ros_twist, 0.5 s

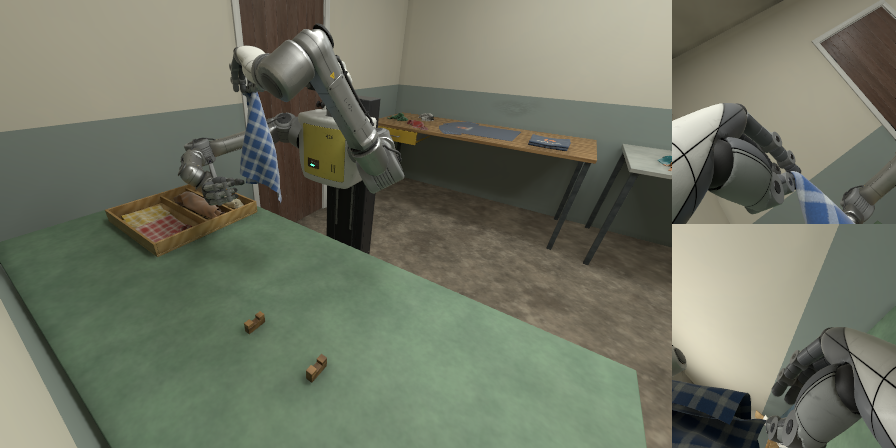R 625 73 1077, -25 92 30, 97 26 0, 21, tips 16 33 133, 25 70 135, 6 71 135, -11 71 131. L 587 123 1326, -24 -73 -64, 21 60 -77, 0, tips 19 -52 131, 27 -61 136, 6 -51 132, -11 -53 131. Base. Camera 1113 754 1410, -72 -49 -50, -58 81 3

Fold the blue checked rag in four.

right_twist: {linear: {x: -0.009, y: 0.024, z: 0.015}, angular: {x: 0.00, y: 0.00, z: 0.00}}
right_gripper: {position: 0.021}
right_thumb: {thumb_x: 0.001, thumb_y: -0.003, thumb_z: 0.001}
right_index: {index_x: 0.000, index_y: 0.001, index_z: 0.001}
right_middle: {middle_x: 0.000, middle_y: -0.003, middle_z: 0.002}
right_ring: {ring_x: 0.000, ring_y: 0.000, ring_z: 0.000}
left_twist: {linear: {x: 0.000, y: 0.000, z: 0.000}, angular: {x: 0.00, y: 0.00, z: 0.00}}
left_gripper: {position: 0.000}
left_thumb: {thumb_x: 0.000, thumb_y: 0.000, thumb_z: 0.000}
left_index: {index_x: 0.000, index_y: 0.000, index_z: 0.000}
left_middle: {middle_x: 0.000, middle_y: 0.000, middle_z: 0.000}
left_ring: {ring_x: 0.000, ring_y: 0.000, ring_z: 0.000}
cmd_vel: {linear: {x: 0.000, y: 0.000}, angular: {z: 0.000}}
